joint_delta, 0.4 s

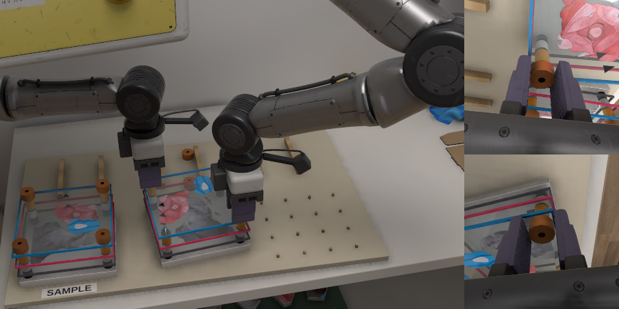R joints -63 37 -26 132 -9 -64 144, -36 -237 905, 0 0 -100, -99 12 0, 27. L joints 29 -1 -108 103 29 -94 15, 102 -111 906, -1 0 -100, -99 13 1, 24. Torso joints 634. Base. Camera -801 46 1628, 76 -26 -60, -33 -94 0

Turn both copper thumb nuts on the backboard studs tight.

R609621336501474469176507 L640436367500616601067490 T499 B500500500
